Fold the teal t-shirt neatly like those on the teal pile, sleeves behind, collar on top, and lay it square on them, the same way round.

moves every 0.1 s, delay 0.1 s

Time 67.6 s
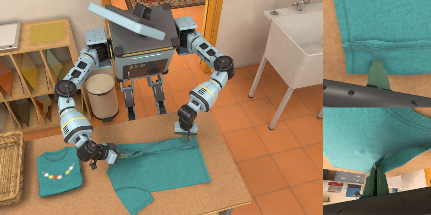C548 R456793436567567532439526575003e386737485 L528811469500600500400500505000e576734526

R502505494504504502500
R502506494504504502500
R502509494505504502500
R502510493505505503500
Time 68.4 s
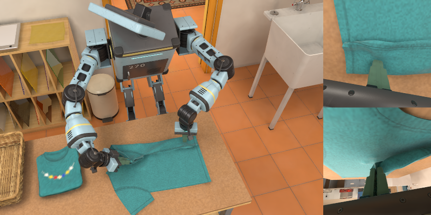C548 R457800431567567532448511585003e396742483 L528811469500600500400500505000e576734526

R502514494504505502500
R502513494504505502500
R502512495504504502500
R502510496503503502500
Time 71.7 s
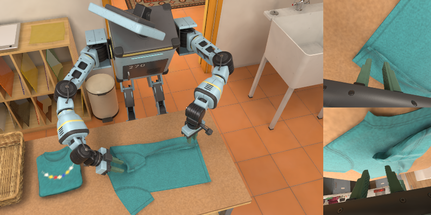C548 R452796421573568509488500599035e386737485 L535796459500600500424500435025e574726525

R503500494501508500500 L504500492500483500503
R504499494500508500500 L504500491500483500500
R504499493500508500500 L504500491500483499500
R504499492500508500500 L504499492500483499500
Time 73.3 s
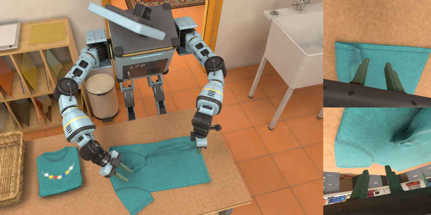C548 R461795408570568479530499595035e388733485 L542796446499600500506500400034e564730520

R504500496500503501500 L502500497500493499503
R502500498500502501500 L501500498500496500500
R501500499
hold
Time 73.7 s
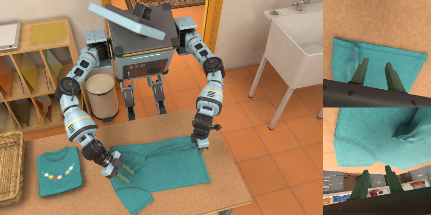C548 R462795407569568476533500594035e390732484 L543796445500600500515500401037e562730519

hold
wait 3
B502500500
B503500500
hold
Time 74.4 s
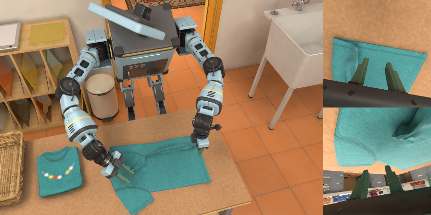C548 R462795406569568476533500594035e390732484 L543796445500600500515500401037e563730519

B501500500
B502500500
B503499500
B503499500
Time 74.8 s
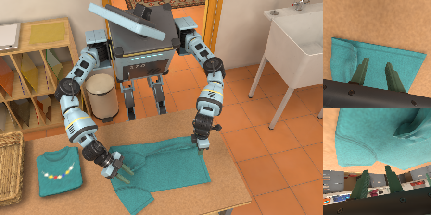C548 R462795406569568476533500594035e390732483 L543796444500600500515500401037e563730518

B504500500
B505500500
B506499500
B507499500
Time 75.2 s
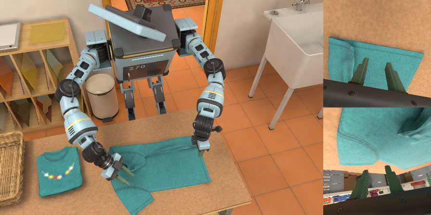C548 R463795404569568476533500594035e391732481 L543796442500600500515500401037e563730516

B507499500
B508499500
B509499500
B509499500
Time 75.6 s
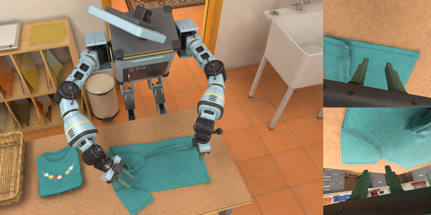C548 R463795400569568476533500594035e391732478 L544796439500600500515500401037e563730513

B509499500
B510499500
B510499500
B510499500
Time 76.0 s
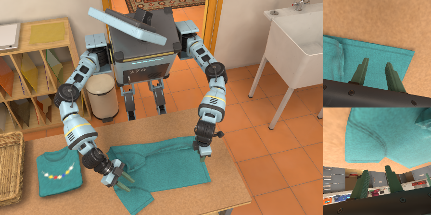C548 R464795396569568476533500594035e392732474 L544796434500600500515500401037e564730509

B510499500
B511499500
B511499500
B510499500
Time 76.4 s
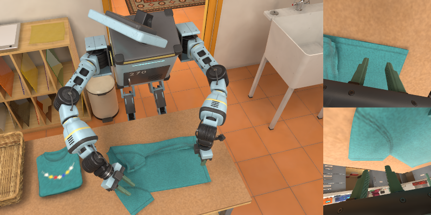C548 R464795391569568476533500594035e392732469 L545796430500600500515500401037e565730504

B510499500
B510499500
B509499500
B509499500
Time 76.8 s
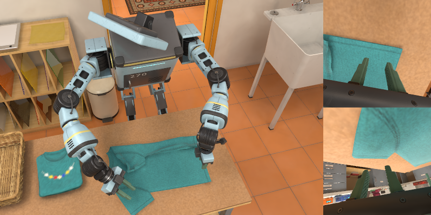C548 R465795387569568476533500594035e393732465 L546796425500600500515500401037e566730500

B509499500
B508499500
B507499500
B507499500
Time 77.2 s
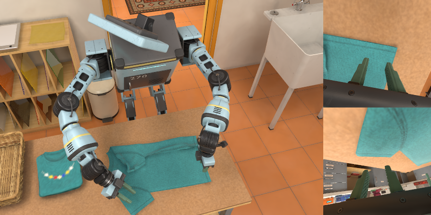C548 R466795383569568476533500594035e394732461 L546796421500600500515500401037e566730496

B506500500
B505500500
B504499500
B504499500
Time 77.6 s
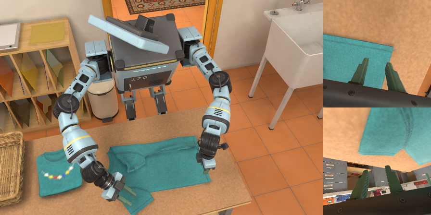C548 R466795381569568476533500594035e394732458 L547796419500600500515500401037e567730493

hold
B502500500
hold
hold
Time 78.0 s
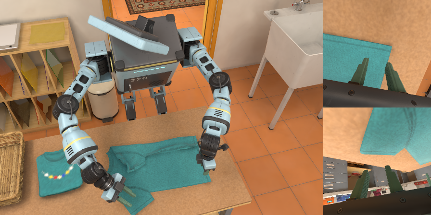C548 R466795379569568476533500594035e394732457 L547796418500600500515500401037e567730492

hold
hold
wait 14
R501503498500499500500 L501503498
R502505496500498500500 L503506497
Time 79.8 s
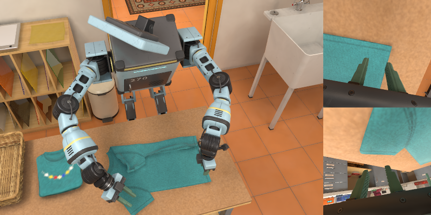C548 R466795379569568476533500594035e394732457 L547796418500600500515500401037e567730492

R503508495500497500500 L504508495
R503509494500497501500 L504509495500500500497
R503510495500497501500 L503511495
R503511495500496500500 L504512495
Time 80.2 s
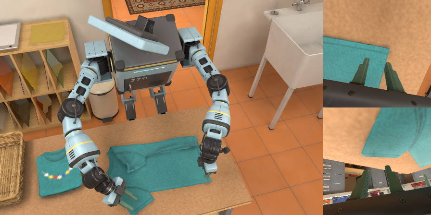C548 R468798377569569479529500596035e399736456 L549800416500600501515501401034e564733491

R502513496500496500500 L504513496
R501513498500496501500 L502513497
R501512499 L501513498
R501512500500499500500 L501513500
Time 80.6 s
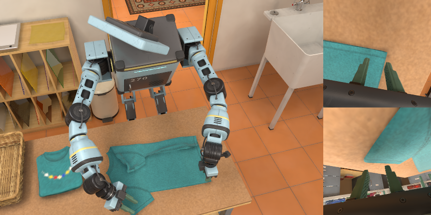C548 R468804376570570483523500597035e405743455 L550805414500600501515501401034e561738490

R500512500 L500512500
R500510500 L500511500
R500509500 L500510500
R500507500 L500507500
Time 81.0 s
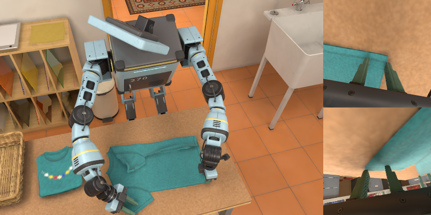C548 R468809376570569484523500597035e408747455 L550811414500600500515501401034e560741489

R500505500 L500504500500499500497
hold
L500502499500500500500
L500502499
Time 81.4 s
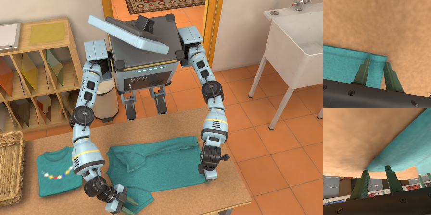C548 R468809376570569483523500597035e409748455 L550812414500600500516500401031e559742489

hold
hold
hold
R500504502501500501492 L499502500500500500494
R500504503501500501490 L499502502500500500490
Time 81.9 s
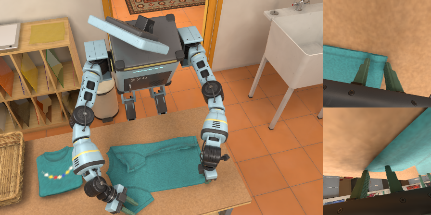C548 R468809376570569483523500597035e409748455 L550812414500600500515500401031e559742489

R501504504500500500490 L499502503
R501504504500500500490 L500502502500500500493
R501504504 L500502503
R501504504501499501495 L500502503500500500495
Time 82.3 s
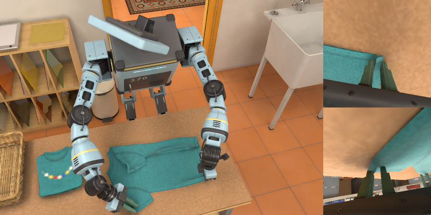C548 R469809377571569483523501597015e406747455 L550812415500600500515500401015e561741490

R501504505 L500502503
R501504505501500501497 L500502503500500500497
R501504505 L500502503
R501504504 L500502503500500500503
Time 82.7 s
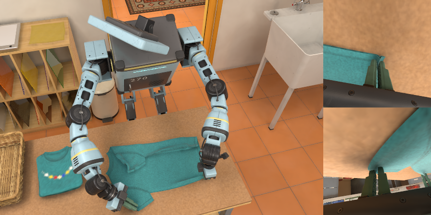C548 R469809378570569483523500597006e405746455 L549811417500600500515500401005e564740491

R500504503
hold
L500502501500500500497
R500504502500500501495
